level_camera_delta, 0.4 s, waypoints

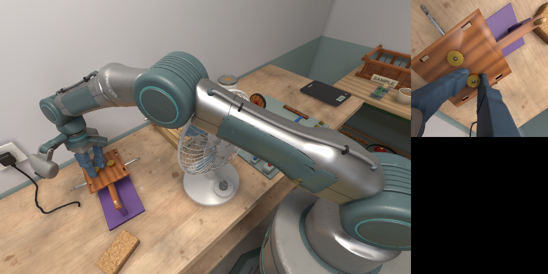R -406 555 408, -3 99 -15, -27 -15 -95, 23. Base. Camera 658, -3 70 71, 100 4 0

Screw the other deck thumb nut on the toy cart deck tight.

R496502502500546500477 B500500500
